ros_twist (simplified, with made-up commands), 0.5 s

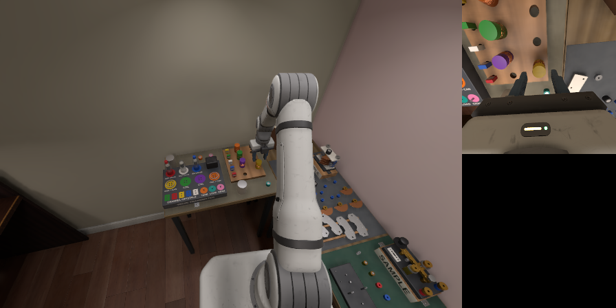R 630 -78 810, 0 0 -100, 12 -99 0, 50. Base. Camera 3 141 1528, 68 -8 -73, -11 -99 0

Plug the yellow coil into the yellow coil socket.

twist: {linear: {x: 0.000, y: -0.001, z: -0.064}, angular: {x: 0.00, y: 0.00, z: 0.00}}
gripper: {position: 0.040}
cmd_vel: {linear: {x: 0.000, y: 0.000}, angular: {z: 0.000}}
